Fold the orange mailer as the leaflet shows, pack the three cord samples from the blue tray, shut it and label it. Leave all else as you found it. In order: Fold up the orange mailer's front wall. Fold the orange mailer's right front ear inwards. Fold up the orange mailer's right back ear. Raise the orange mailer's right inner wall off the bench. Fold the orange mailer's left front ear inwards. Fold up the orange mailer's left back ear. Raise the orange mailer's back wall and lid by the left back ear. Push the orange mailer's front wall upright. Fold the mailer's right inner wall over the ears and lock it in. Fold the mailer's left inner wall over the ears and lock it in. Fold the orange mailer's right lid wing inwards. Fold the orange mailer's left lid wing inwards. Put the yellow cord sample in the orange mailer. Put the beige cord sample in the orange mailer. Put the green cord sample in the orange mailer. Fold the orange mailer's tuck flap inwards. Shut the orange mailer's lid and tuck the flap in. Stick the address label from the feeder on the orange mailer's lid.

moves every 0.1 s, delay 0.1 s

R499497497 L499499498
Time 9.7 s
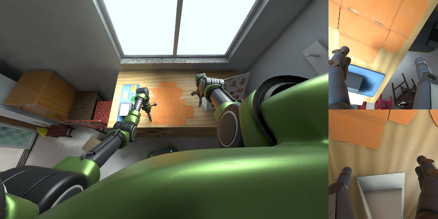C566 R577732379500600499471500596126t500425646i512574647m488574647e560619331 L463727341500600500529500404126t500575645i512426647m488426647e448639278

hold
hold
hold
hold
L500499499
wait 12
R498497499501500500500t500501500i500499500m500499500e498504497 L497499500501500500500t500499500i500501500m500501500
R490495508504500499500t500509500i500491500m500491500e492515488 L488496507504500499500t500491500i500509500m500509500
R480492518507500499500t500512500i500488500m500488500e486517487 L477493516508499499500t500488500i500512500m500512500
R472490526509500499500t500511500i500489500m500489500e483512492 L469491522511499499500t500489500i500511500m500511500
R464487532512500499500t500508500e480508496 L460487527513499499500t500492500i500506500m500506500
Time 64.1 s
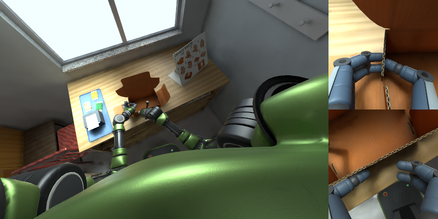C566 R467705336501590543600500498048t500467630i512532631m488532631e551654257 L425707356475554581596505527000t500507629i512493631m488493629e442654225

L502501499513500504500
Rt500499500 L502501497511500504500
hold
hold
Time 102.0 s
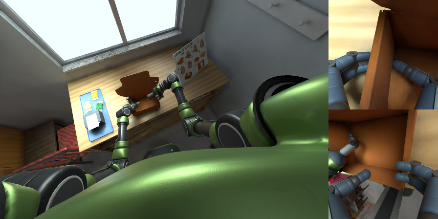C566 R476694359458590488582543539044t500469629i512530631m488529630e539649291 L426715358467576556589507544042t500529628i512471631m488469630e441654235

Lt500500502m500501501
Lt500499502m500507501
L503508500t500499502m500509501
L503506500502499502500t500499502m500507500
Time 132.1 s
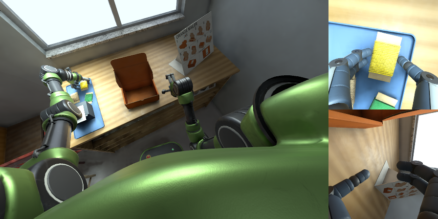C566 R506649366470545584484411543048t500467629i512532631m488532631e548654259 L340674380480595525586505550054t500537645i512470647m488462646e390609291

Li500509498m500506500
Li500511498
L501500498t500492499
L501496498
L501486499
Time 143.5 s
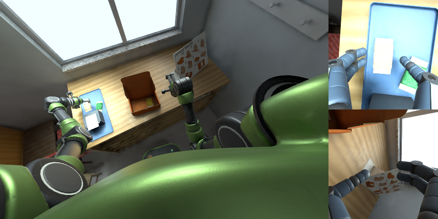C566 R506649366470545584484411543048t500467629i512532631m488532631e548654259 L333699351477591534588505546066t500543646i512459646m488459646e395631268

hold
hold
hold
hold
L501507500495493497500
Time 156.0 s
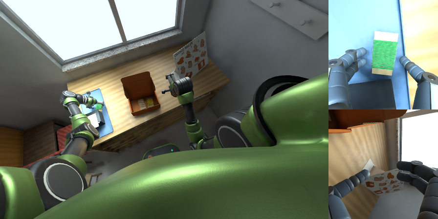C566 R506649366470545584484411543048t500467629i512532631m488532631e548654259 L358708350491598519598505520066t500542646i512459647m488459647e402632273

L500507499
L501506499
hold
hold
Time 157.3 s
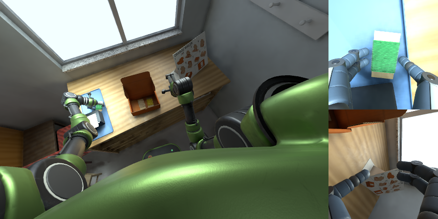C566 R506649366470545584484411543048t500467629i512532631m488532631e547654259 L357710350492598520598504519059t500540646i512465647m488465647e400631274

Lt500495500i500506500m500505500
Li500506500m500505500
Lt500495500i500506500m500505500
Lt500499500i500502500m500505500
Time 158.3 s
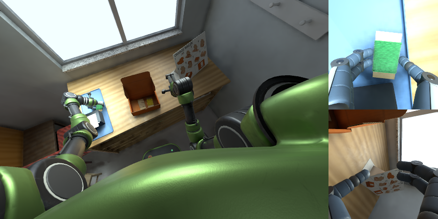C566 R506649366470545584484411543048t500467629i512532631m488532631e548654259 L357710350492598520598504520050t500539645i512472647m488472647e400631274

Lm500506499
hold
L500499499
L500495499
L500485499
L501470499
L501467499
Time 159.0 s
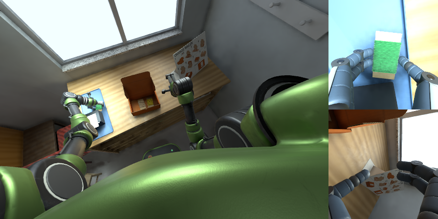C566 R506649366470545584484411543048t500467629i512532631m488532631e548654259 L357709350491598519598505520049t500539645i512472647m488472647e401632273

L502476499
L501488499
hold
hold
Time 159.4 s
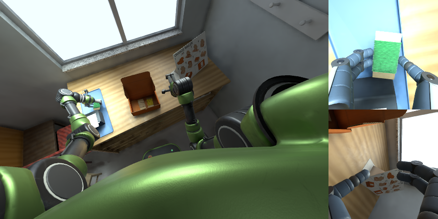C566 R506649366470545584484411543048t500467629i512532631m488532631e548654259 L357701350491598519598505520049t500539645i512472647m488472647e402633272

hold
hold
hold
L501473499
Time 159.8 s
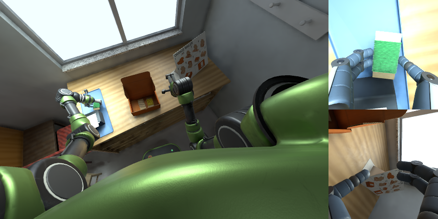C566 R506649366470545584484411543048t500467629i512532631m488532631e548654259 L357701350491598519598505520049t500539645i512472647m488472647e402633272

L504451499
L518446496502500500500
L536460492504499500500
L555480487506497500500
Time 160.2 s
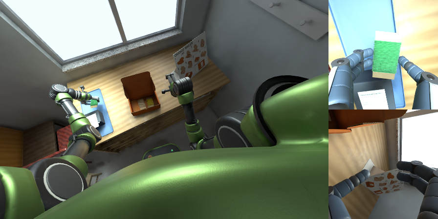C566 R506649366470545584484411543048t500467629i512532631m488532631e548654259 L362687349491597521598505520049t500539645i512472647m488472647e406637269

L568494484507496501500
L576503482508496501500
L578505481509496501500
L577502476510496500500
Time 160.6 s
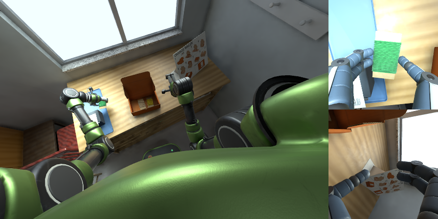C566 R506649366470545584484411543048t500467629i512532631m488532631e548654259 L381685345489595528597505524049t500539645i512472647m488472647e418646259

L575498471510495500500
L574495467511495500500
L573494468511495500500
L573494479509496500500
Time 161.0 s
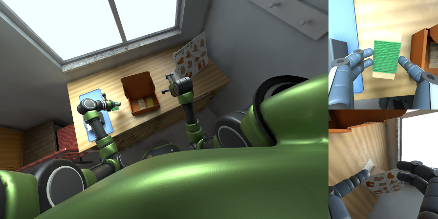C566 R506649366470545584484411543048t500467629i512532631m488532631e548654259 L406685336486591538595502530049t500539645i512472647m488472647e435653239

L573496493506497500500
L572498512
L569501527
L566505539499500499500
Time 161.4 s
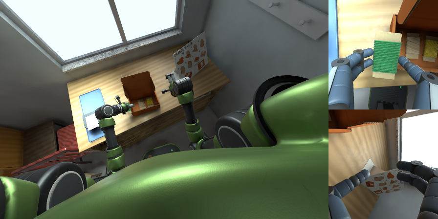C566 R506649367470545584484411543048t500467629i512532631m488532631e547654260 L432684337484589543594501534049t500539645i512472647m488472647e442654225

L563509545497500498500
L559515549495501497500
L553523548493501497500
L536534537490501496500
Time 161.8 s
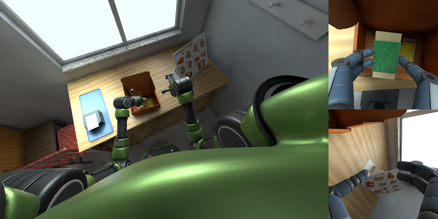C566 R506649366470545584484411543048t500467629i512532631m488532631e547654260 L450688350485591540594501534049t500539645i512472647m488472647e441654235

L518543524487500495500
L504541512486500494500
L498533506488500494500
L498522502491500496500
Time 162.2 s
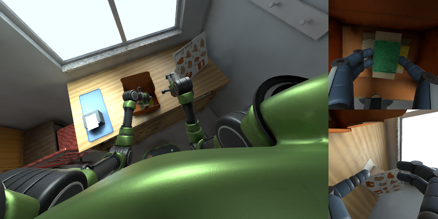C566 R506649366470545584484411543048t500467629i512532631m488532631e547654259 L457701358490596526594501533049t500539645i512472647m488472647e442652249

L499515501494500498500
L500509500497500499500
hold
hold
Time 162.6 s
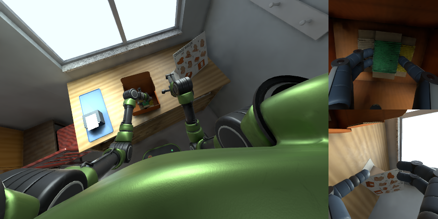C566 R506649366470545584484411543048t500467629i512532631m488532631e547654259 L457706358493598519594500533049t500539645i512472647m488472647e442650255

L499499499
hold
hold
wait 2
L499499498
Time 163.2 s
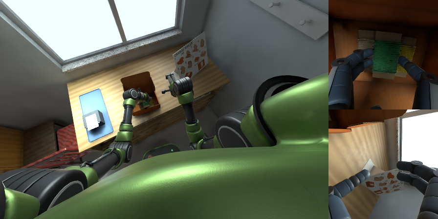C566 R506649366470545584484411543048t500467629i512532631m488532631e547654259 L457706358493598520594500533049t500539645i512472647m488472647e442650255

hold
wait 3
Lt500495499i500504499m500503499
Lt500500499i500501500m500501500
Lt500502500i500498500m500499500
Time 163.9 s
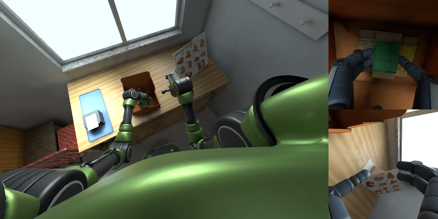C566 R506649366470545584484411543048t500467629i512532631m488532631e547654259 L456706358493598520594500533051t500539645i512472647m488471647e442650255

Lt500503500i500497500m500497500
Lt500503501i500496500m500496500
Lt500507501i500489500m500489500
Lt500504500i500489499m500490500
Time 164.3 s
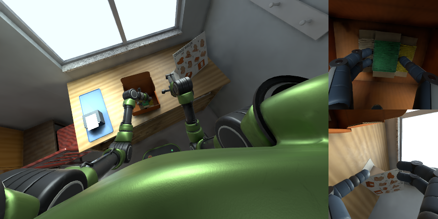C566 R506649366470545584484411543048t500467629i512532631m488532631e547654259 L456706358493598520594500533059t500544646i512467647m488467647e442650255

Lt500500499
Lt500496500
Lt500497500
hold
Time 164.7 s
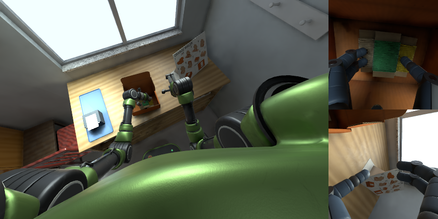C566 R506649366470545584484411543048t500467629i512532631m488532631e547654259 L456706358493598520594500533067t500543645i512459646m488460647e442650255

hold
R486498499 L500494499502500501500
R462496499 L501483497507500502500
R438494499499500499500 L502467494512500504500
R424493498498500499500 L504451488516500506500
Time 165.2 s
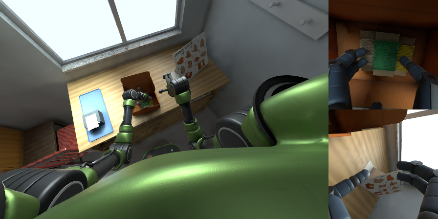C566 R496648366470546584484411543048t500467629i512532631m488532631e545654264 L456702357491596525594500533066t500543646i512459646m488460647e442651251

R420493497497500499500 L493450482519503500500
R419493497 L473461475521509488500
R420493496498500500500 L453475470522515478500
R420493494498500500500 L442483468523518472500
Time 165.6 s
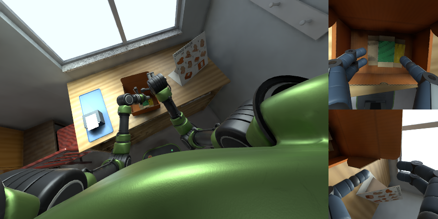C566 R470646366471548583483412545048t500467629i512532631m488532631e532652275 L450688351502589546596486524066t500543646i512459646m488460647e440654236

R420495488 L438488469522517473500
R422497481 L435494471518513478500
R437498480 L439508474512508486500
R462499485 L447525479
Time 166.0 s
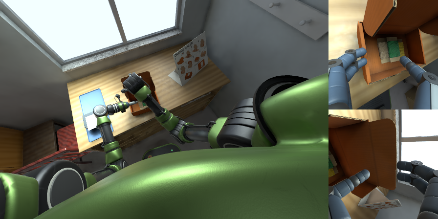C566 R445645362471549582483413546048t500467629i512532631m488532631e518647281 L431686342532573560591458503066t500543646i512459646m488460647e440654232

L462531484
L479523491
hold
R502499500
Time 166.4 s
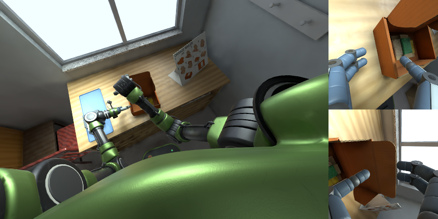C566 R441645360471549582483413546048t500467629i512532631m488532631e516646281 L422694339535571561589455501066t500543646i512459646m488460647e438654234

hold
L500500499500500500500
hold
hold
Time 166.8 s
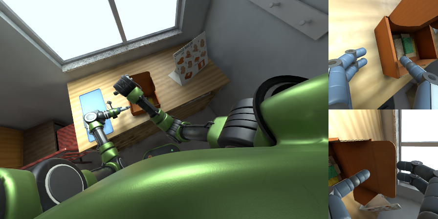C566 R441645360471549582483413546048t500467629i512532631m488532631e516646281 L421694338535571561590456501066t500543646i512459646m488460647e437654235

R497500511499500500500 L501506500
R493501522498500499500 L500512501500501500500
R490501532497500499500 L500516501
R489504533497500499500 L500516500
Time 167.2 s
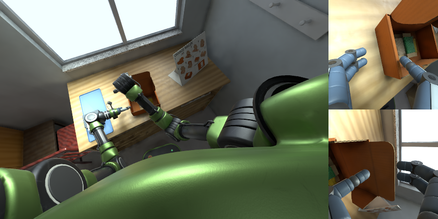C566 R439645365471551581483414548048t500467629i512532631m488532631e514645283 L421697339535571561590455501066t500543646i512459646m488460647e437654235

R492514526 L501514499
R495525516 L501511499
R499530508502500501500 L502509498t500497500
R500528503507500503500 Lt500495500
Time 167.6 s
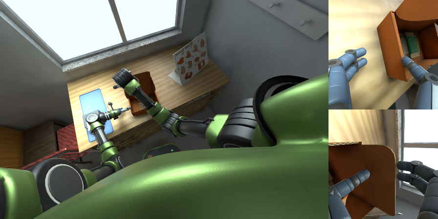C566 R436651373472552580482415549048t500467629i512532631m488532631e511642288 L420700339536570562589455500071t500547645i512459646m488460647e436654236

R501518500517500506500 Lt500493501
R502508496527500510500 Lt500492501
R504500492536500513500 Lt500491501
R506497489542500515500 Lt500489501
